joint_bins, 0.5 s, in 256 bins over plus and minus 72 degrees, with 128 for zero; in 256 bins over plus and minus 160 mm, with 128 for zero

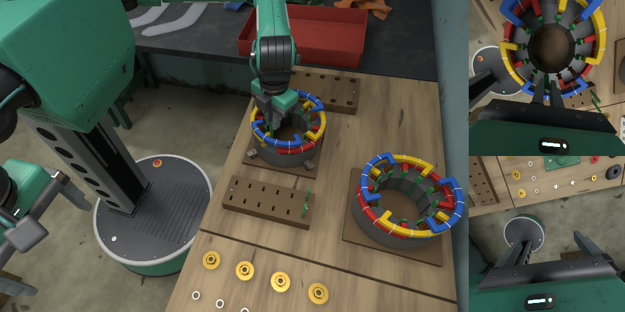R joints 10 123 5 127 -54 82 -147, 372 -398 361, 0 0 -100, 0 -100 0, 110. L joints 80 29 -82 103 -98 94 134, 554 74 144, -1 -1 -100, 87 -49 0, 12. Torso joints 585. Base. Camera 679 -437 729, -26 53 -81, 94 32 -9

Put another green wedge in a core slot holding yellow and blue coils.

128 128 128 128 128 128 128 255 122 128 124 126 121 122 127 17 128 128 128 128
